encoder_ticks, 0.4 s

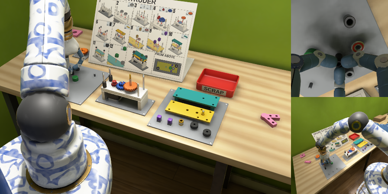R joints -22 50 8 80 -8 50 13, 555 249 19, 1 0 -100, 95 33 1, 9, tips 0 -13 133, 10 6 133, -11 7 133. Torso joints 503. Base. Camera -343 -363 694, 75 25 -62, 31 -95 -1
1803,2614,2141,2963,1955,2614,2196,9,0,-13,133,10,6,133,-11,7,133,503,0,0,2048

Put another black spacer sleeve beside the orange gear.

1803,2614,2141,2963,1955,2614,2196,0,0,-10,130,6,3,129,-6,3,129,503,0,0,2048
